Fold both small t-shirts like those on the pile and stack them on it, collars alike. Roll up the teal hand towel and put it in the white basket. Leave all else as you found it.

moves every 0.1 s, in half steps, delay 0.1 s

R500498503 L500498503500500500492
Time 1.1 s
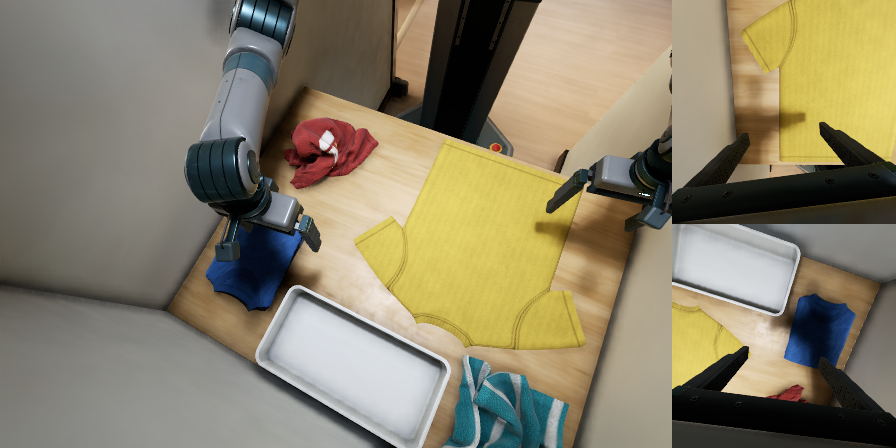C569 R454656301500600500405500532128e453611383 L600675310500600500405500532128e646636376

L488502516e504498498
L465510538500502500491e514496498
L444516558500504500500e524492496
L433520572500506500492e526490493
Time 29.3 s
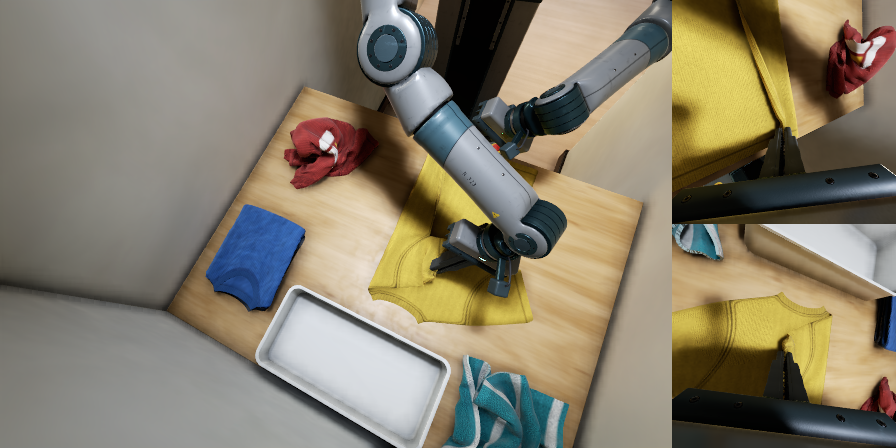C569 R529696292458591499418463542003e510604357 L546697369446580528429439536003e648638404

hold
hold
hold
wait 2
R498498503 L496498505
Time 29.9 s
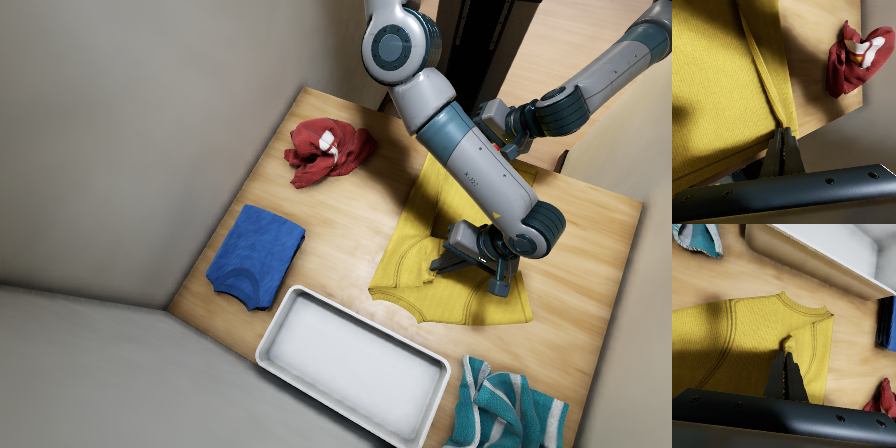C569 R529697292458591499418462542003e511604357 L546697369445579528430439536003e648638404

hold
hold
R498498503
hold
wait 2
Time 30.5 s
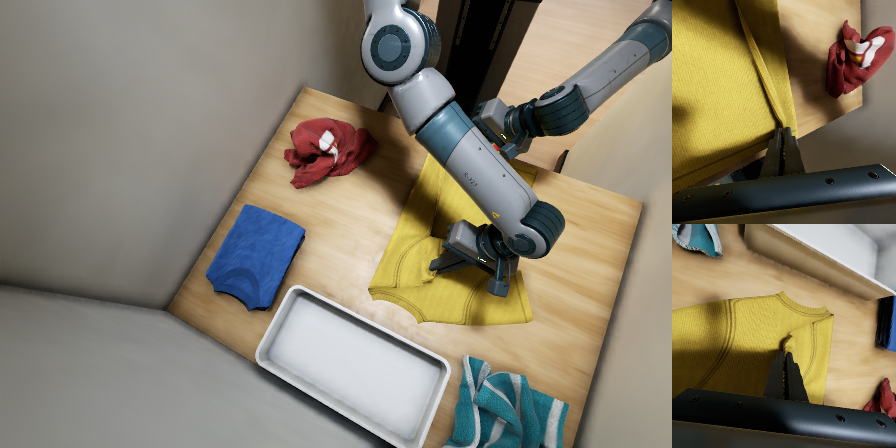C569 R529697292458591499418462542003e510605357 L545697369445579528430439536003e648638404

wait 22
R492500507 L499500502
R487502510 L499502502
R481502511
R481502511
R483502509
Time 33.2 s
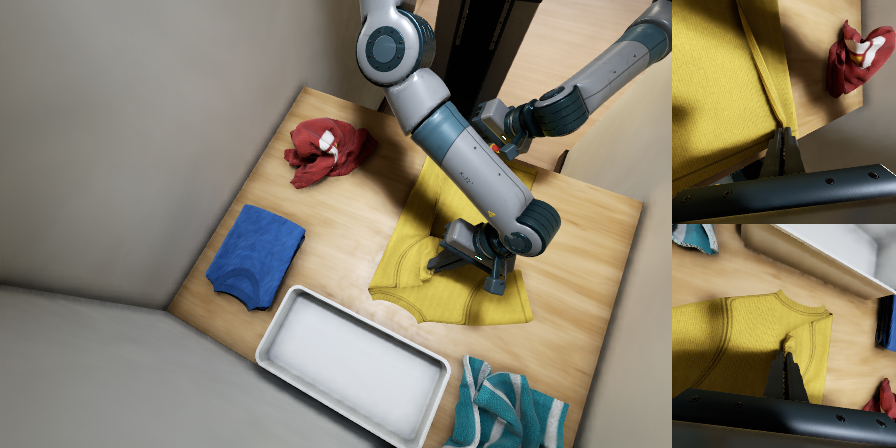C569 R527697293458591498418462542003e509605358 L545697369445579528430439536003e648638404

R485500509500500500510 L499500502500500500510
R488500509500500500504 L498498503500500500504
R489498507500500500505
R492496507 L496494505500500500509
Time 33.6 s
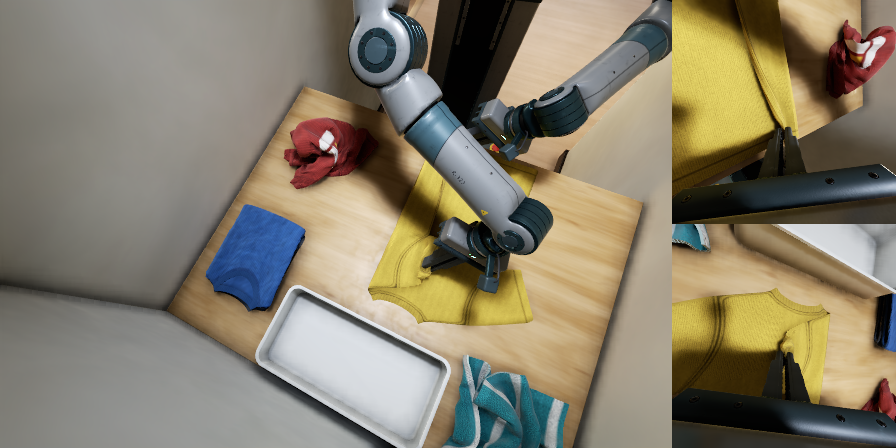C569 R526698294458591498418462542005e506606359 L545697369445579528430439536005e648638404

R493494505500500500508 L496492505500500500517
R496492505 L495490506
R498490503500500500505 L495490503500500500505
R499486502498500499500 L498486503
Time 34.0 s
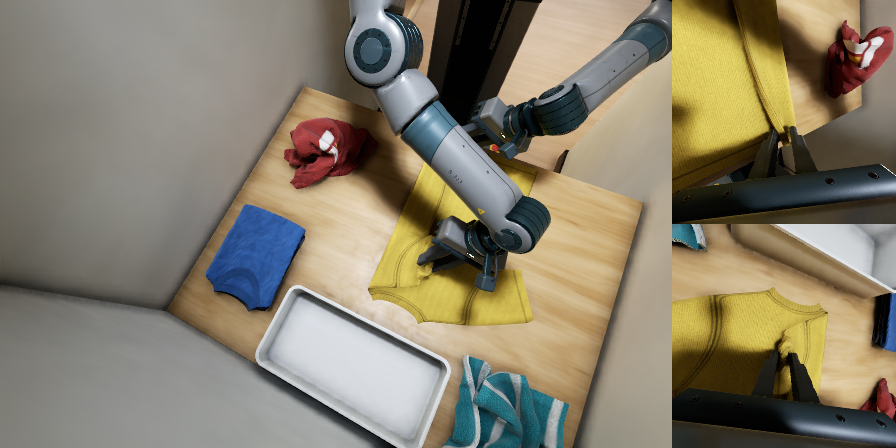C569 R525697295458591499418462542027e504607359 L545696369445579528430439536027e648638404

R499484502497500498504e481494495 L500484500500500497504
R502478501497500495500e470496497 L507480498497500495500
R502472501495500491504e461498498 L511476496495500491504
R503466500494500488500 L517472495494500488500
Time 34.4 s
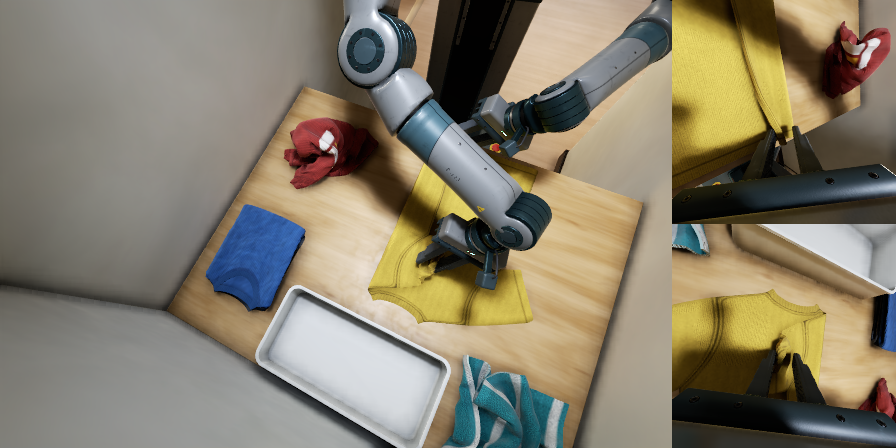C569 R525695294459591498417464543031e502606359 L545694369446579528429439536031e647638403

R506460499492500484503 L520466490493500487503
R507456498492500481500 L524462488491500483500
R510450497490500480500 L528460487489500481500
R511446496489500479500 L532456485489500479500
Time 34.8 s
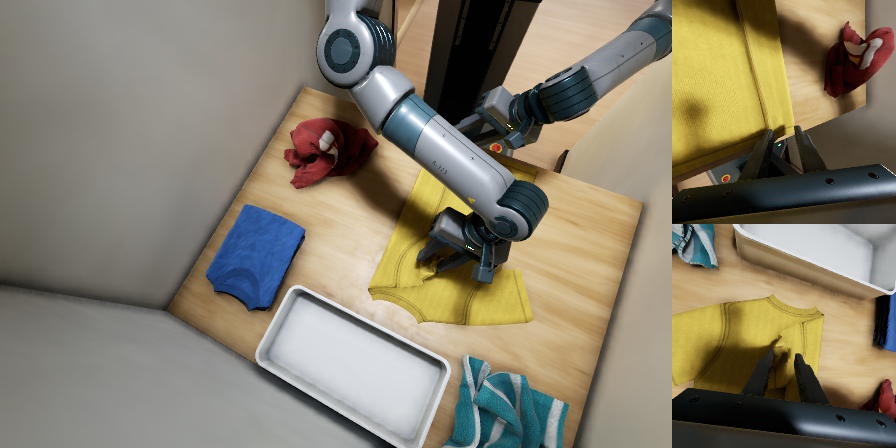C569 R526689294467594494414473544038e494607360 L548689367452585524425447539038e648638402

R511446496487500477500 L532456485489500479500
R510458497491500483500 L524466488492500484500
R506474499494500488503
R502488501
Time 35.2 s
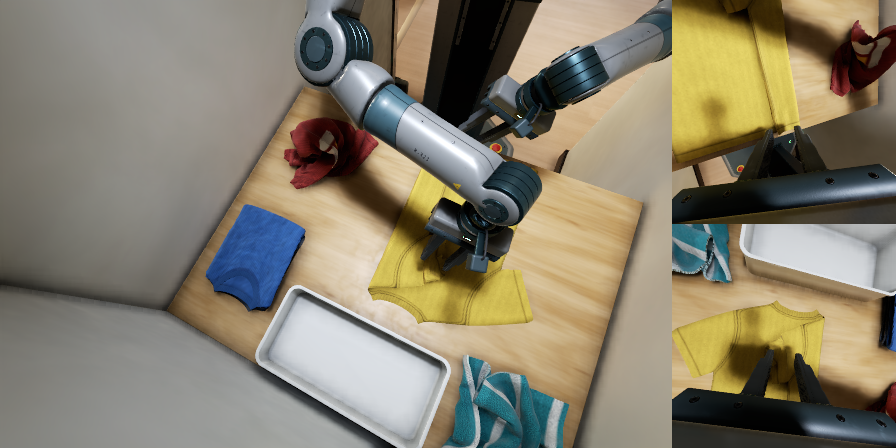C569 R527682293476596489412484545038e485607362 L552684365461590520420456541038e648638399

L502496501
R499498502500500500500
hold
R499498502
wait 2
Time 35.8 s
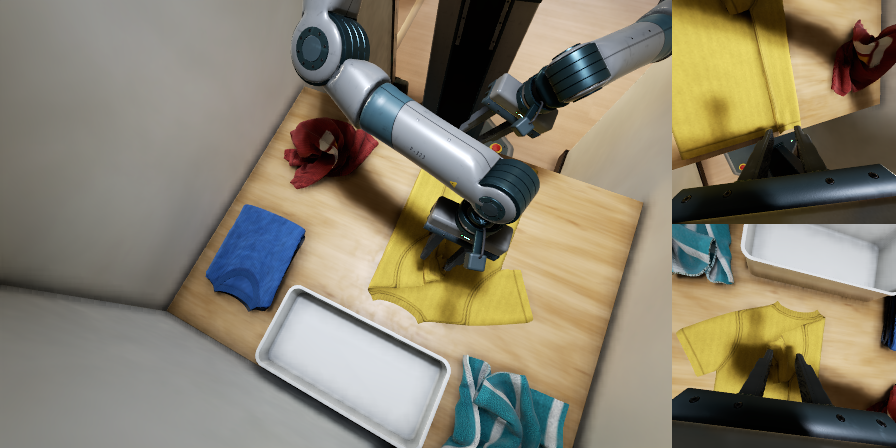C569 R528681293479597488412486545041e483607362 L553683365462591519419458541038e648638398

R500498503
R504500508501500498500
R506502518502498497500
R511504529503496492500e497520520
R514504541506496489500e494534536
R514506554507494485500e493548551
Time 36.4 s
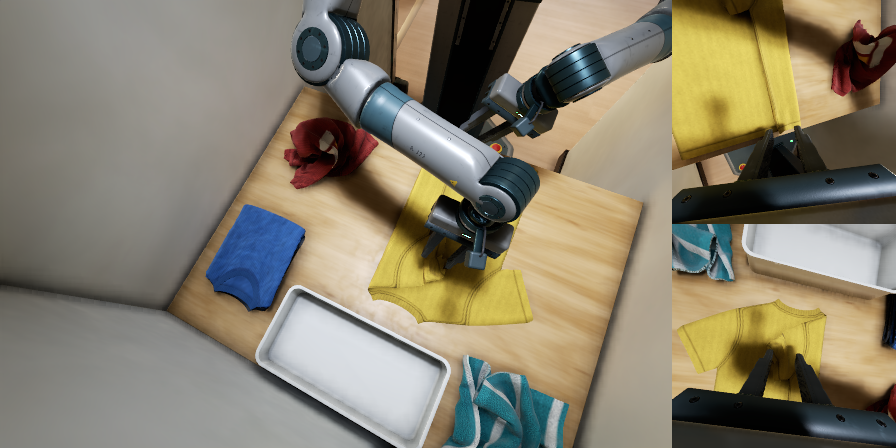C569 R528682294479597489412487545041e483608363 L553683365462591519419457541038e648638398

R513506564508494483500e493556563
R506506573508494481500e491562577
R497504579508494481500e491566589
R485502585508496481500e491570602
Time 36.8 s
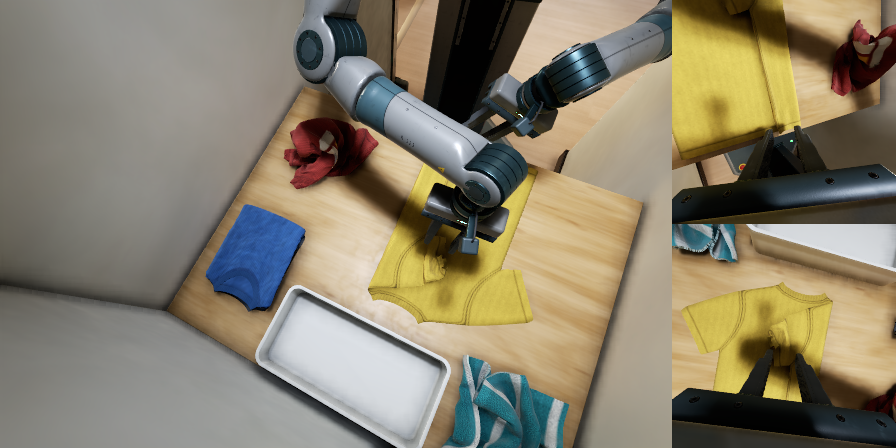C569 R530683302487599492409492541041e482616372 L553683365462590519419457541038e648638398

R470500591506498482500e491570612
R454498594505500484500e493568622
R437498600504500485500e492564631
R421496604504502488500e494556635
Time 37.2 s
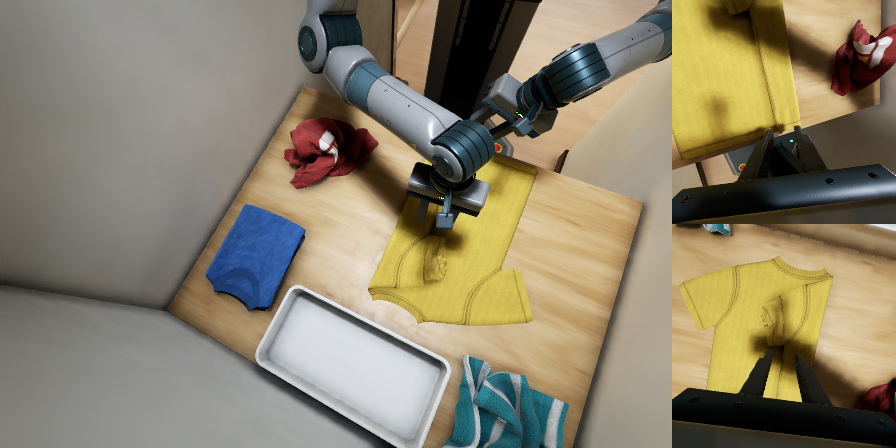C569 R529683314498600495408500539041e480627388 L553683365462590519420457541038e648638398

R408496608503504492500e492550636
R401496610502506497500e494540635
R394496613503506500500e495534630
R395494611503506502500e495526623
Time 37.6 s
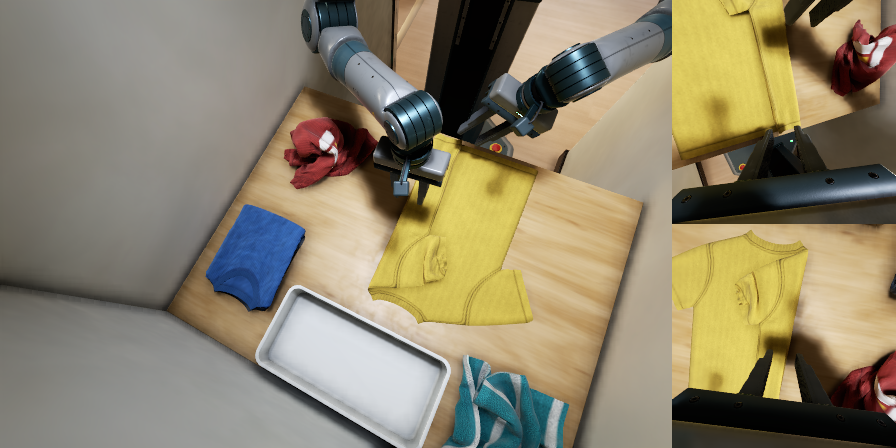C569 R515682331505600497409506541041e479635409 L553683365462590519420457541038e648638398

R399492609503506505500e495518613
R408490601504506508500e496512599
R419488591504506508500e497506584
R432490577504504508500e498504567
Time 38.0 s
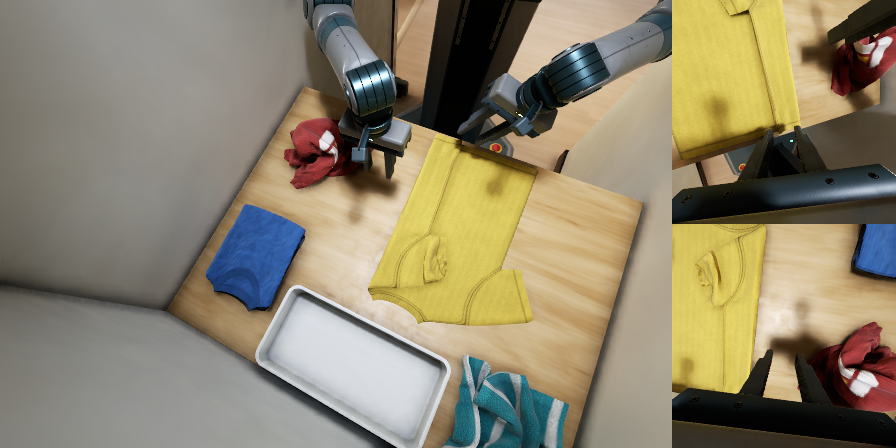C569 R499681348504600498410504544041e478639428 L553682365462591519419457541038e648638398

R449490559503504505500e499500550
R466494540e500500533
R482496524
hold
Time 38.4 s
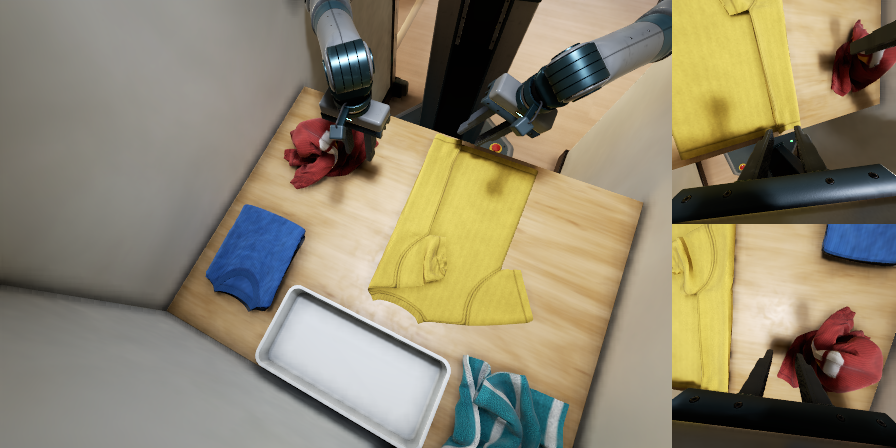C569 R490680358501600499411501546041e477639438 L553682365462591519419458541038e648638398

hold
hold
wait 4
R503500500
hold
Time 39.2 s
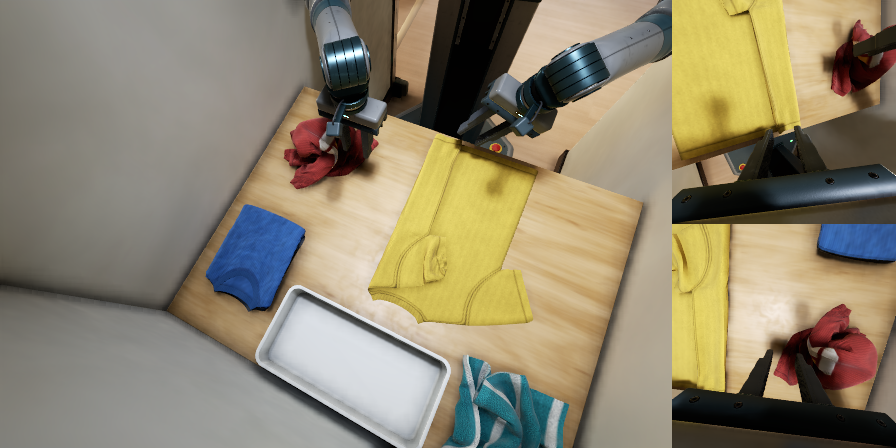C569 R489680359501600500411501546041e477639439 L553683365462591519419458541038e648638398

hold
R502498501
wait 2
L501500498498500499500
L502504484497498498500
L506514454495494493500e484504485
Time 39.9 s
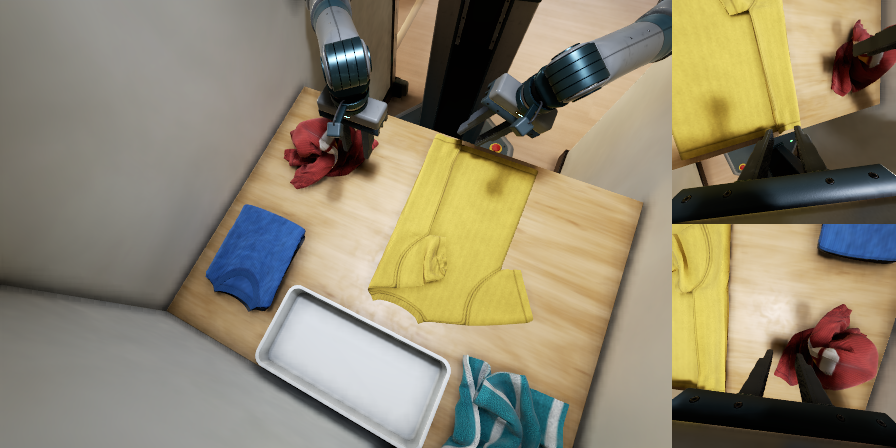C569 R489680359501600500411501546041e478639439 L553683365462591519419458541038e648638398

L509524413490488490500e471506472
L515534370487482485500e456508455
L524540330483476479500e443508440
L534542301483472476500e431506426
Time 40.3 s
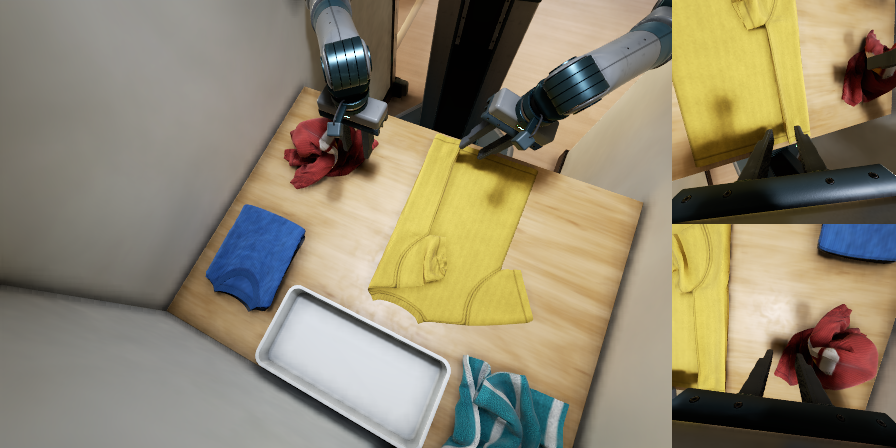C569 R489680359501600500411501546041e478639439 L554685357465592516417461540038e644639395

L545538281483468474500e420504414
L554532275485466470500e414498405
L559524279488464470500e408492400
L562514294492464471500e406484399
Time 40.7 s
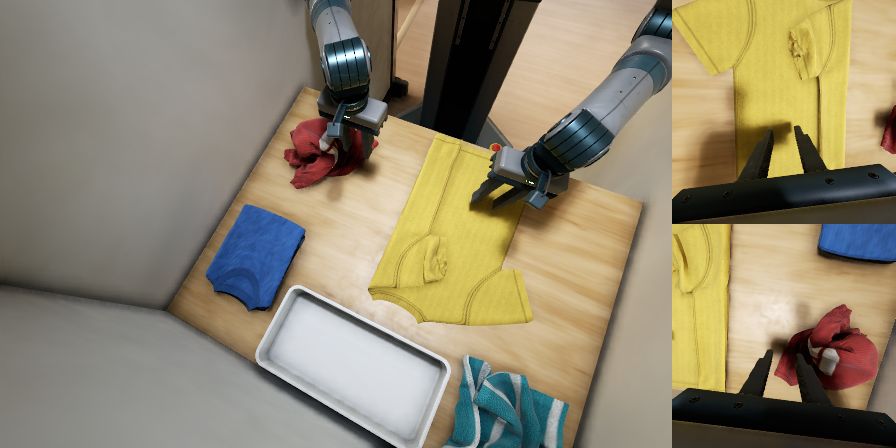C569 R489680359501600500411501546041e478639439 L560692323477597502407477528038e633640382

L560508316495466473500e407478402
L554502344498470476500e412474408
L544498372500474480500e420470417
L535496400504478482500e430470427
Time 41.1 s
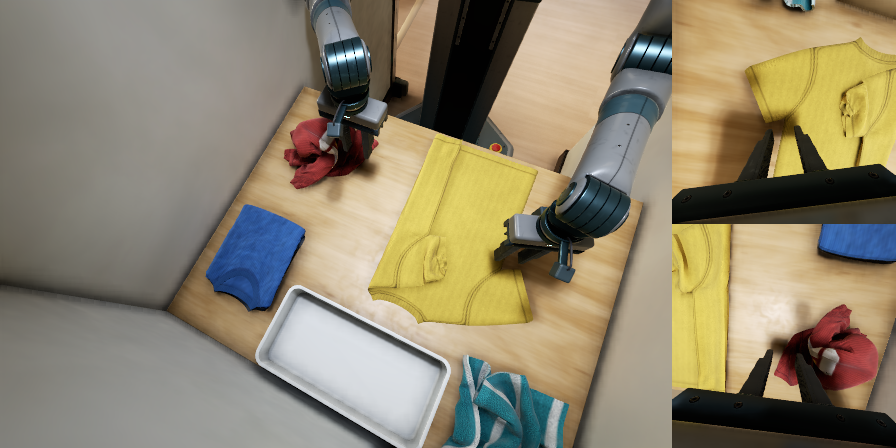C569 R489680359501600500411501546041e478639439 L568694296489599497401490513038e620637367

L525494426505482487500e441472439
L517494450505488491500e455478454
L511494470502492494500e471484469
Le482490484
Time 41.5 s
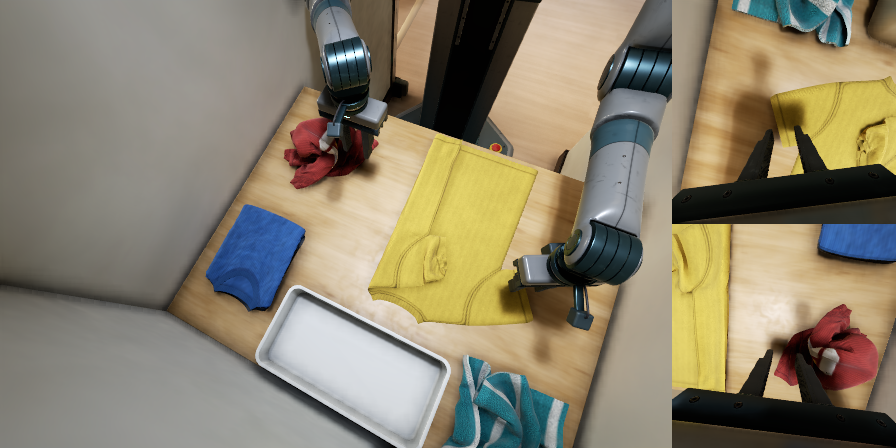C569 R489680359501600500411501546041e478639439 L573694280498600500400499500038e610633357

L504498495
hold
L501498498500500500500
L500498500
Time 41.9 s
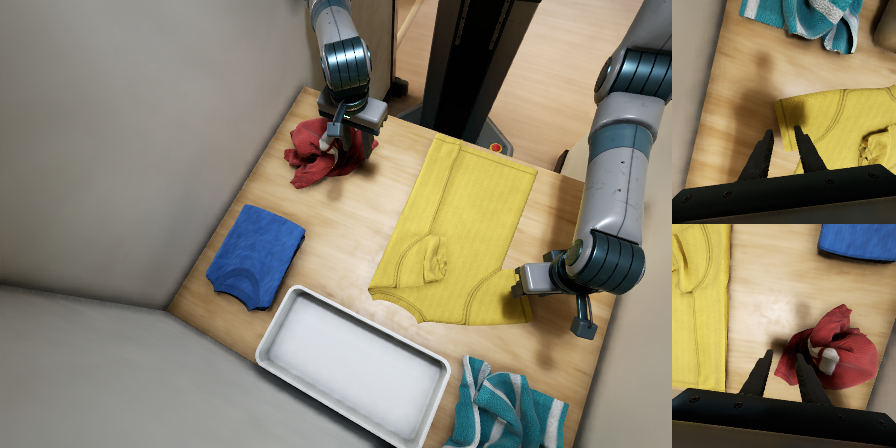C569 R489680359501600500411501546041e478639439 L574694278500600500400500499038e608632356

hold
L500500503500500500504
L500508503
L500516503
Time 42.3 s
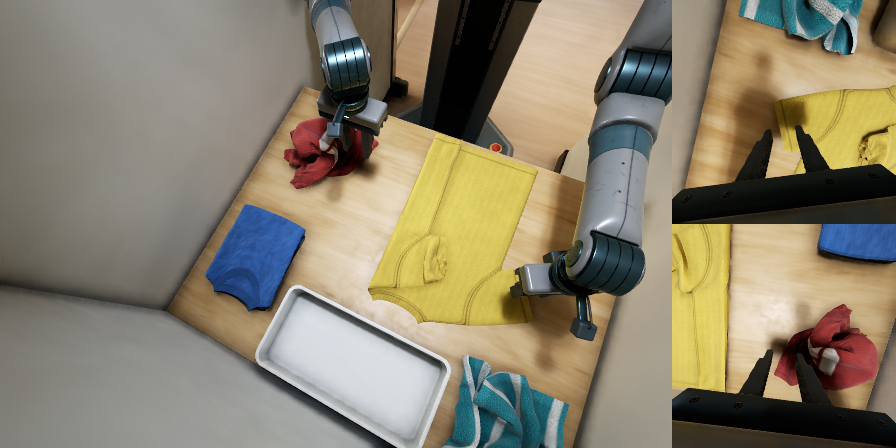C569 R489680359501600500411501546041e478639439 L574694277500600500400500499042e608632355

L502524501
L502526501
L502524501
L502520501
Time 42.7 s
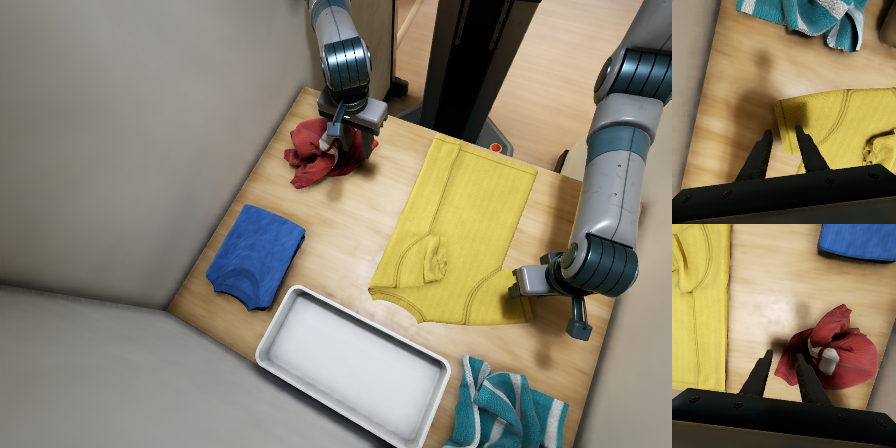C569 R489680359501600500411501546041e478639439 L574698277500600500400500499042e608632355

L502514501
L502512501
L500510503
hold
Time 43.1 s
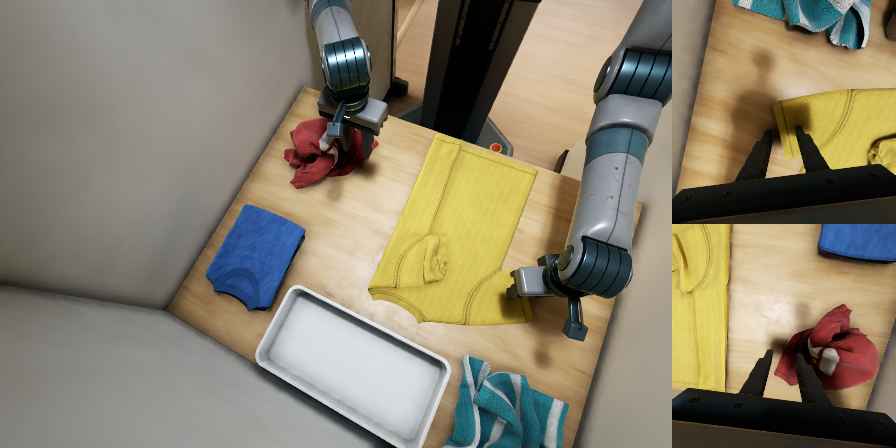C569 R489680359501600500411501546041e478639439 L574700277500600500400500499042e608632356

hold
L502502501
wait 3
L499500502500500500495
L496500502500500500489
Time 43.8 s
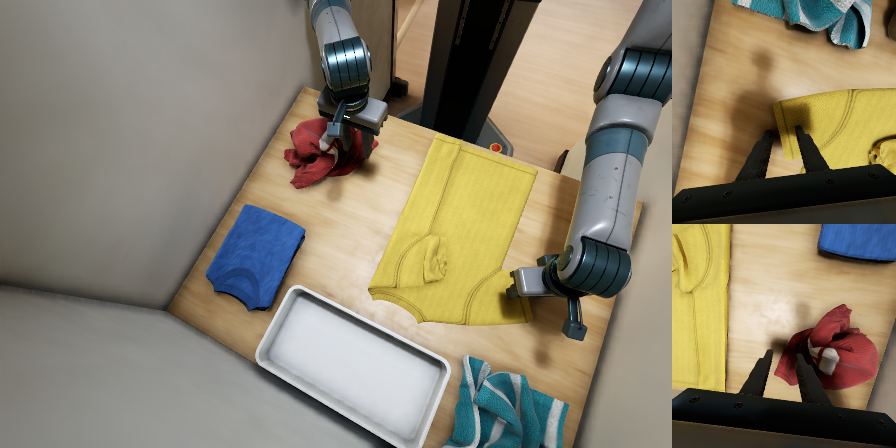C569 R489680359501600500411501546041e478639439 L574701277500600500400500499042e608632356

L493502502
L492500501500500500493
L490500503
L490500503501500498494
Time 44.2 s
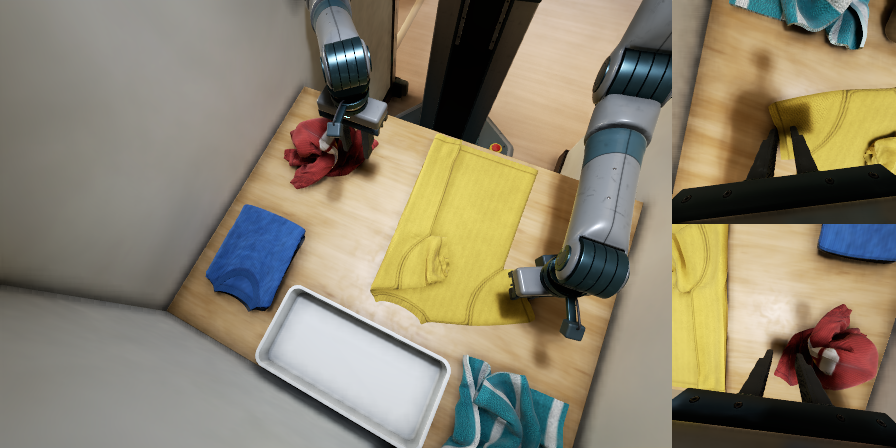C569 R489680359501600500411501546041e478639439 L573701277499600500400499499024e607632355

L490502503
L492502501500500500494
L493502502500500500500
L493502502500500500496
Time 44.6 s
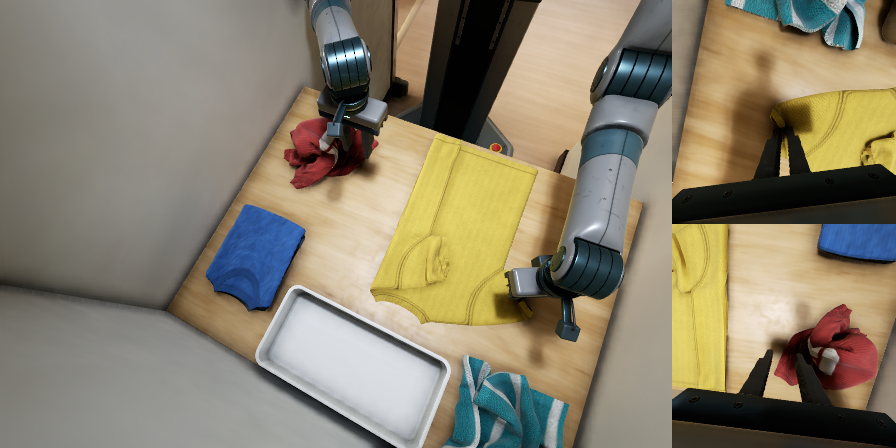C569 R489680359501600500411501546041e478639439 L571701277500600500400500499012e606631355

L492502504
L490502503500500500495
L490502503
L490502503
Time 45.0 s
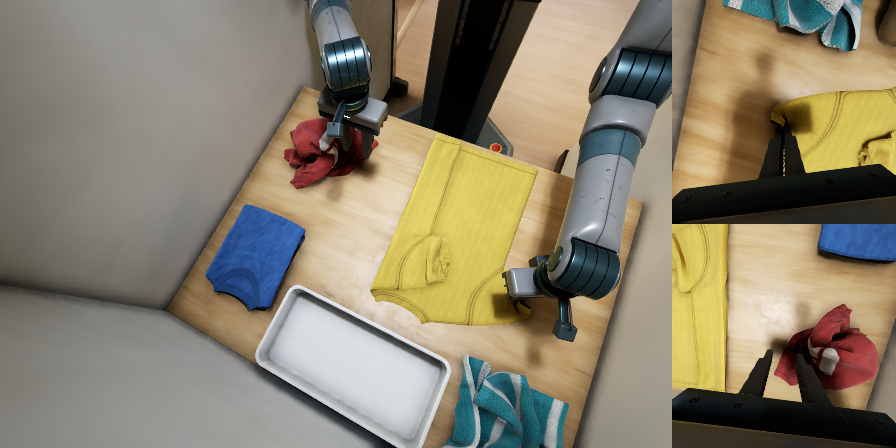C569 R489680359501600500411501546041e478639439 L570701277500600500400500498004e605631355

hold
hold
hold
hold
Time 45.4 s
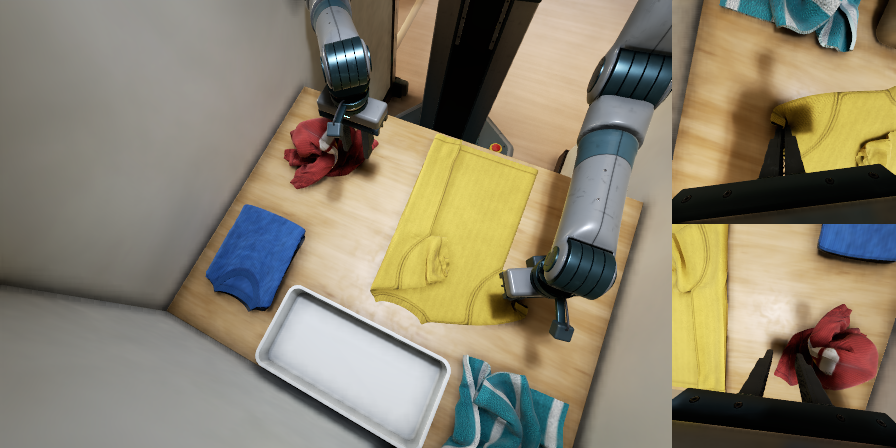C569 R489680359501600500411501546041e478639439 L569701277500600500400500498004e605631355

hold
L499492504498504499500
L496480505500508497500
L496470505498512496500
L493460505499516494500
L491454508498518493500
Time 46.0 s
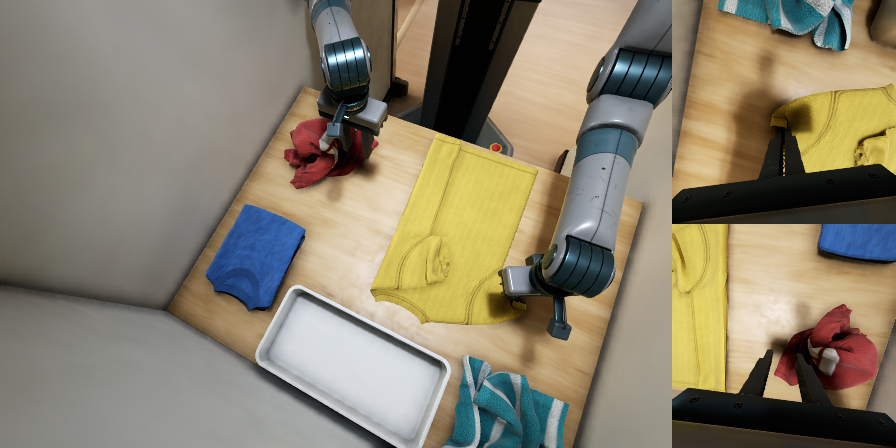C569 R489680359501600500411501546041e478639439 L569699277501600500400501501004e605631355

L487450510498518493500
L480448512498520493500
L475448516498520493500
L467446520498522493500
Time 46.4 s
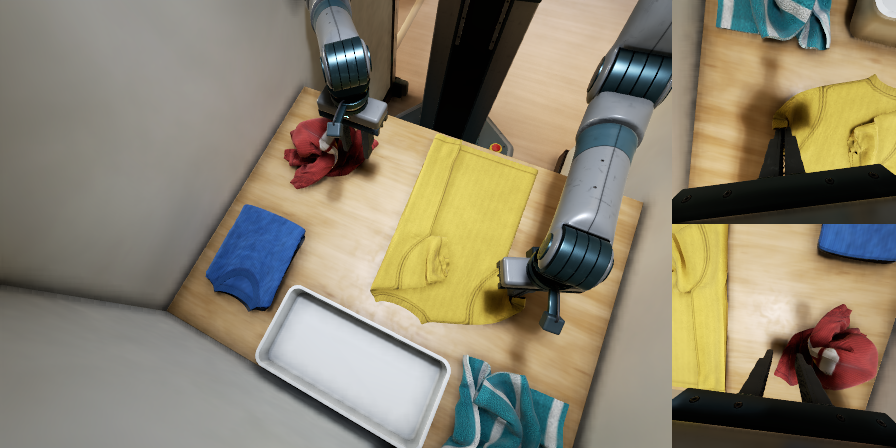C569 R489680359501600500411501546041e478639439 L567692279504600498401504511004e605631355

L460446522496524492500
L453448527497524490500
L447452529497526490500
L441456533499526489500
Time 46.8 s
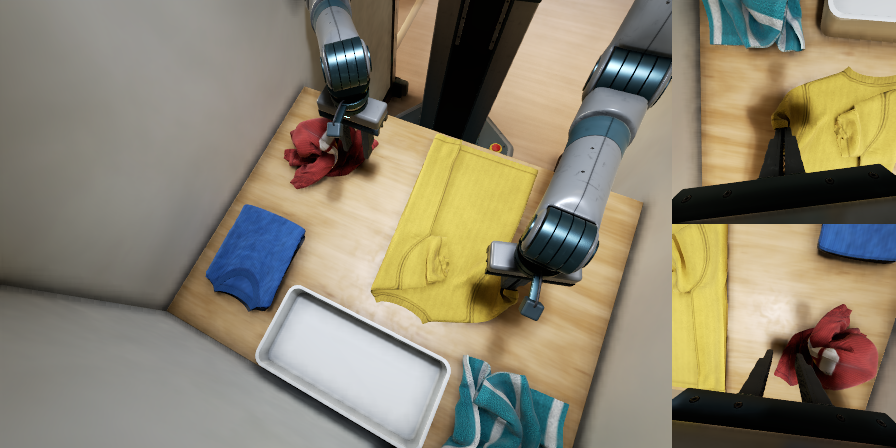C569 R489680359501600500411501546041e478639439 L561684281508600495403509522003e602631355

L437462535500526490500
L432468538500526490500
L429474539500526490500
L428482540499528489500
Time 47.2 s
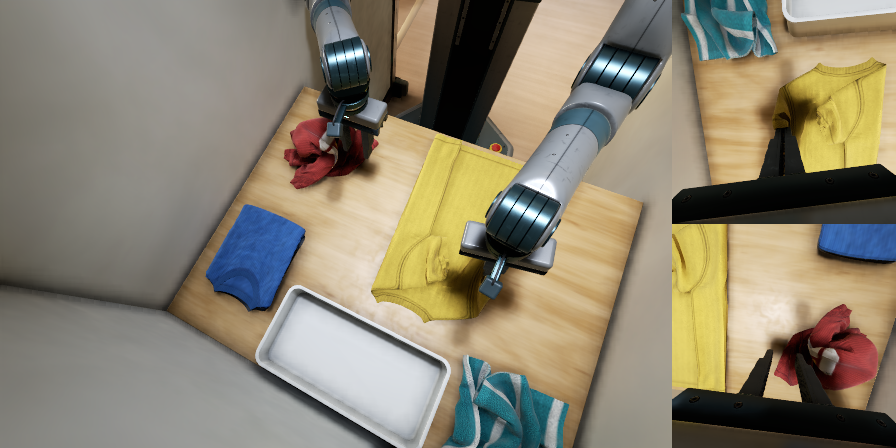C569 R489680359501600500411501546041e478639439 L552678286513599494407514535003e597629354

L426490539500528490500
L428500540500528490500
L429508539500526490500
L433516537500526490500
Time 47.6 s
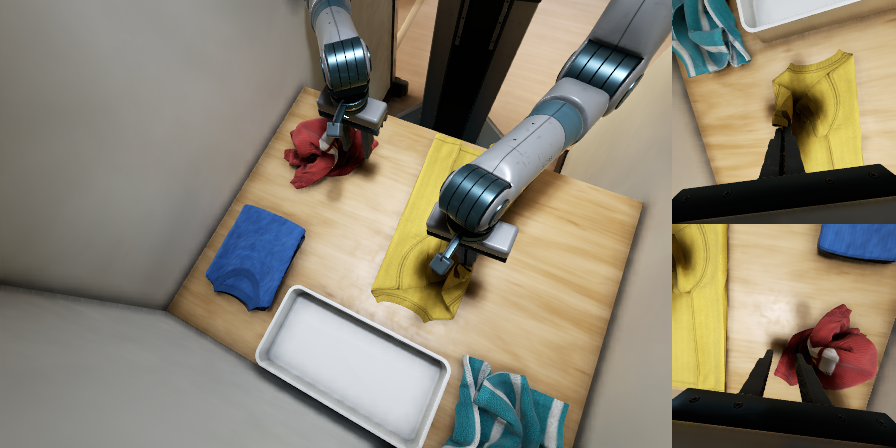C569 R489680359501600500411501546041e478639439 L542676291517598491414519546003e590628355

L437524535500526490500
L445530531500524490500
L452534529500524490500
L459538524501524488500
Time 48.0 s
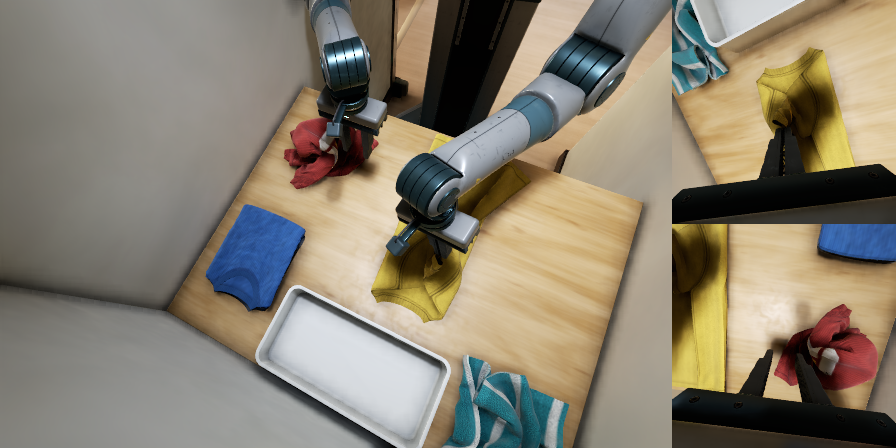C569 R489680359501600500411501546041e478639439 L530680297522597489423524559003e583626356

L466542521503522490500
L471544518502522491500
L479544514502520491500
L484542510501518493500e484486488
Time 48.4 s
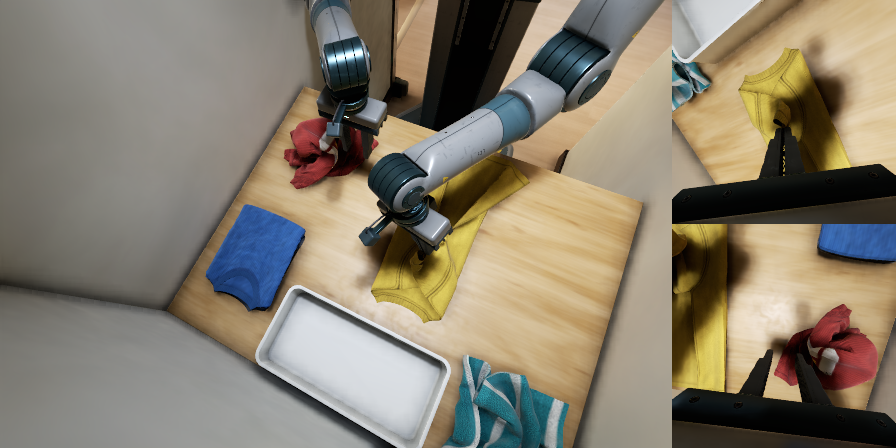C569 R489680359501600500411501546041e478639439 L524686301527595487432528568003e577624356

L489538507501516493500e489484479
L493536505502516494500e492486478
L498534503502514494500
L500522503
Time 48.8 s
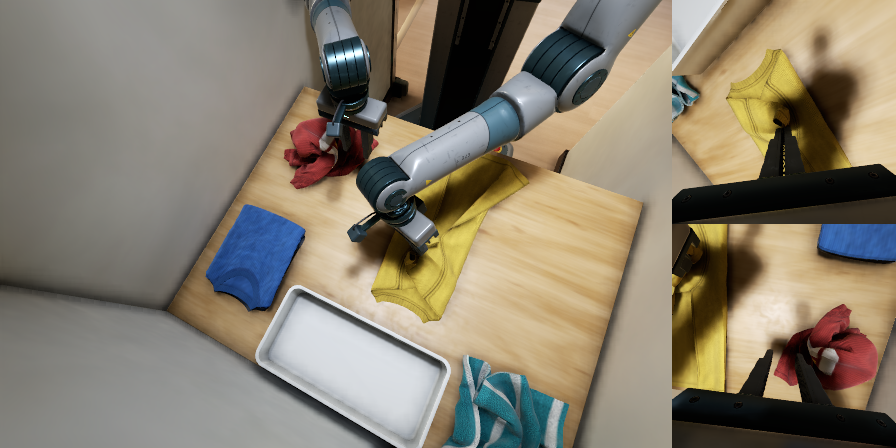C569 R489680359501600500411501546041e478639439 L522693302530594485440531574003e575622354

L502512501
hold
hold
hold
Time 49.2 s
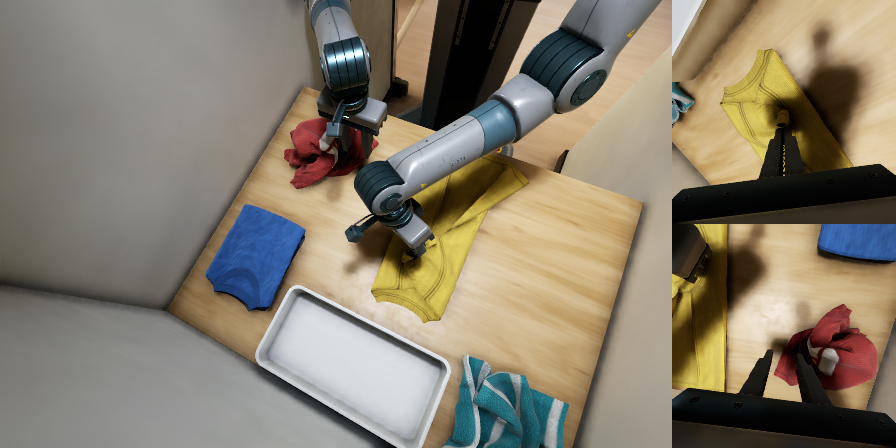C569 R489680359501600500411501546041e478639439 L521696302531594484443531576003e575621354

hold
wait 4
L504498501500500500510
L504498501500500500504
hold
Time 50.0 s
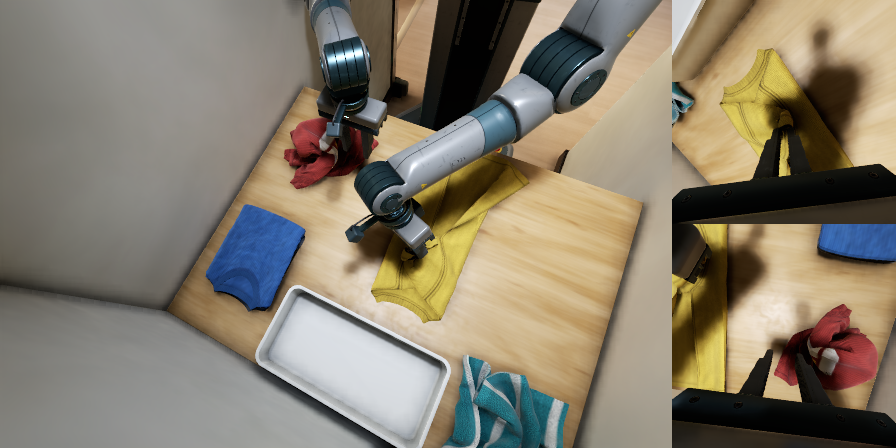C569 R489680359501600500411501546041e478639439 L521696302531594484443531576012e575621354

L504496501500500500509
L506496499500500500517
L506494499
L503492500502500501506
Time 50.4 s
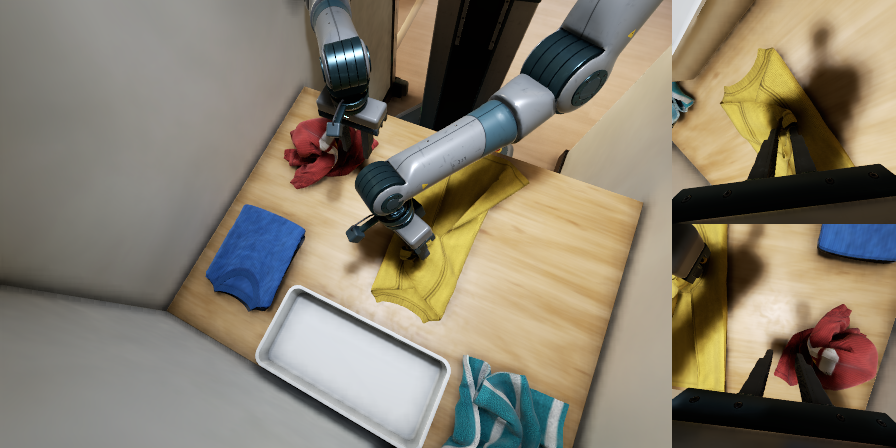C569 R489680359501600500411501546041e478639439 L522696302531594484443531576022e575621354

L500484503502500504500
L498474503503500505505
L495462506504500508500
L492454507506500512505
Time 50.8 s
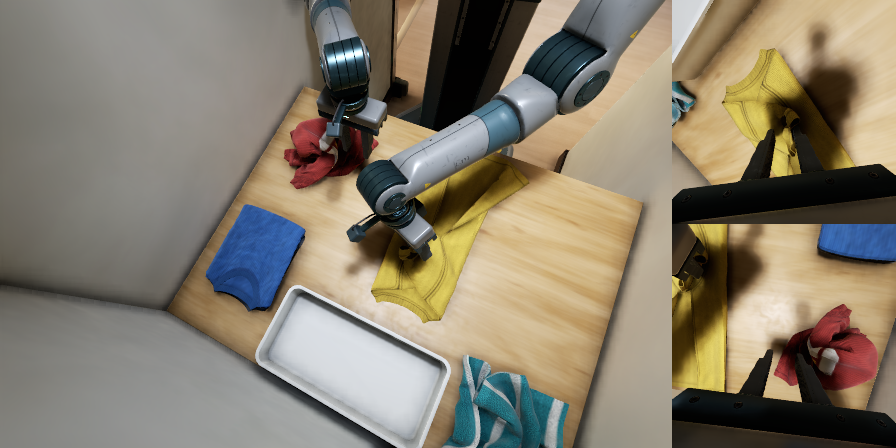C569 R489680359501600500411501546041e478639439 L522693302529595485443530577033e576622353

L492450507507500513500
L492452507506500515500
L493460505507500513500
L499472507506500512503
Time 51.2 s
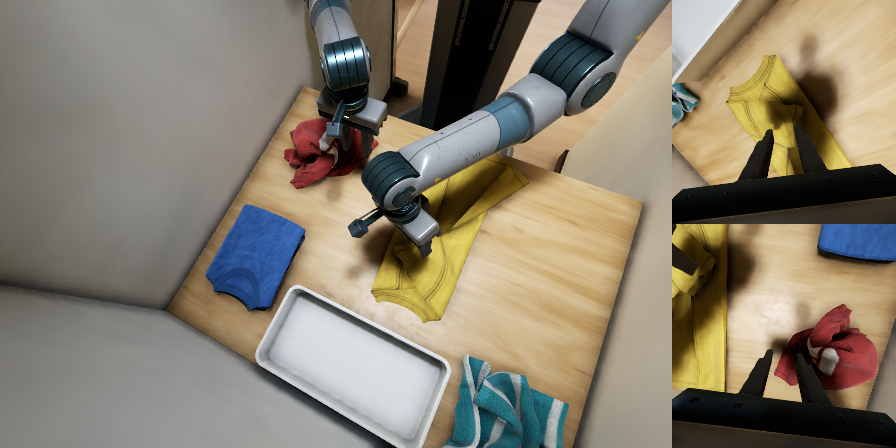C569 R489680359501600500411501546041e478639439 L520687302523596488441524577038e578623353

L508482509506498512500
L524492518504496511500
L540498526504492511500
L560502537504490511500
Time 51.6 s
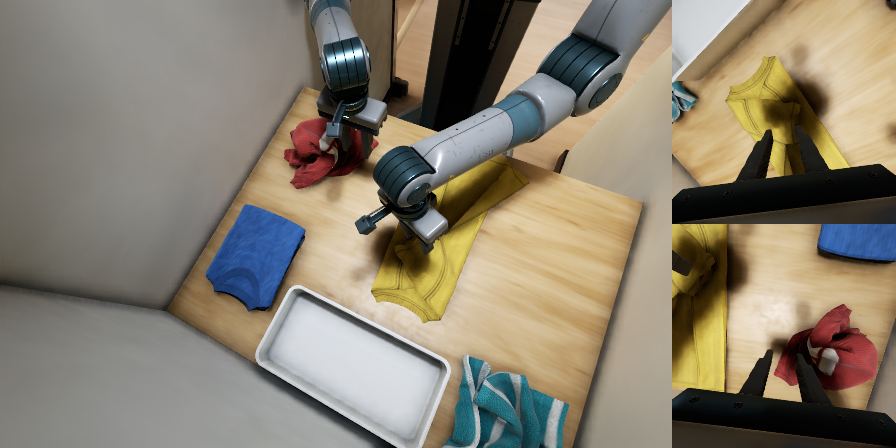C569 R489680359501600500411501546041e478639439 L520684304517598491440518578041e582625354

L576502549504486511500
L591502559503484510500
L602502567503480510500
L611502572503478510503
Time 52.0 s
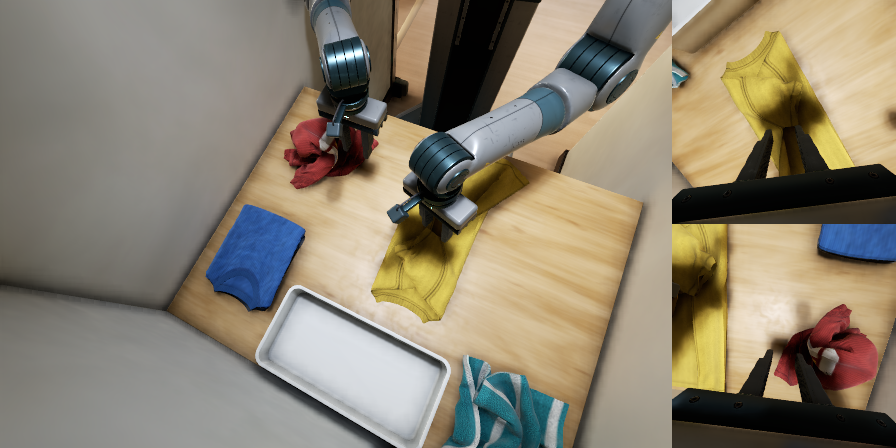C569 R489680359501600500411501546041e478639439 L530684310512599494434512574041e593631360

L619504575503476510500
L624504579504476508500
L625504580504476508500
L624504582504476508500
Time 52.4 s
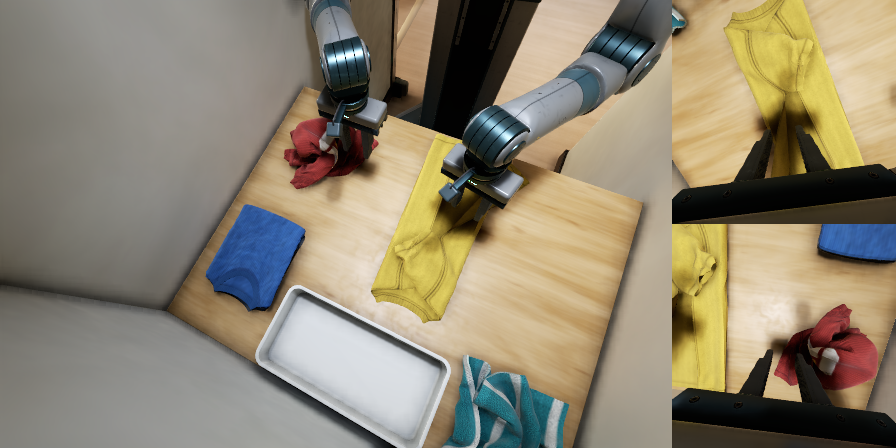C569 R489680359501600500411501546041e478639439 L550685323506600496424507565044e609638373

L621504579502476507500
L616504576503478505500
L608502569502480504500
L596502562503482502500
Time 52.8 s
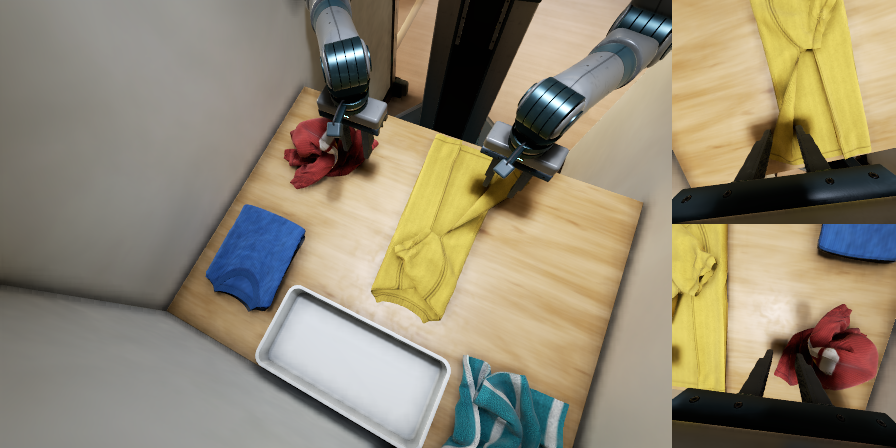C569 R489680359501600500411501546041e478639439 L566686333502600498417503556044e625641388

L584502555503484502500
L567502545503488502500
L550502534502490501500
L531500522e531494522
